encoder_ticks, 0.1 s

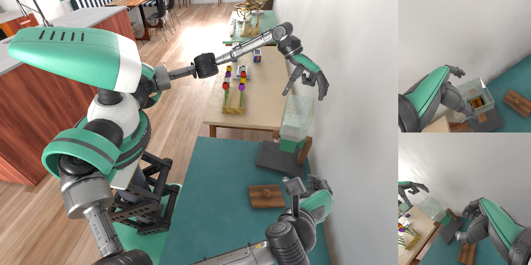R joints 74 49 -43 79 -69 59 -153, 641 -167 1046, -14 87 -47, 99 15 -1, 46, tips 15 16 125, 21 77 125, 4 77 125, -12 78 122, -28 80 109. L joints 102 28 -53 57 76 -80 17, 698 152 1101, -5 -30 -95, -97 24 -3, 96, tips 16 10 124, 23 -103 125, 7 -105 125, -10 -40 66, -21 -39 59. Torso joints 185. Base. Camera 466 -488 1512, -17 71 -69, 98 16 -8
2895,2607,1560,2941,1265,2714,308,46,15,16,125,21,77,125,4,77,125,-12,78,122,-28,80,109,3212,2368,1445,2700,2916,1140,2240,96,16,10,124,23,-103,125,7,-105,125,-10,-40,66,-21,-39,59,185,0,0,2048

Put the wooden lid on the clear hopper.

2895,2608,1560,2942,1265,2714,308,46,15,16,124,21,77,125,4,76,125,-12,78,122,-28,80,109,3228,2353,1452,2700,2922,1127,2229,76,15,-1,125,23,-88,126,7,-93,125,-10,-40,66,-21,-39,59,185,0,0,2048
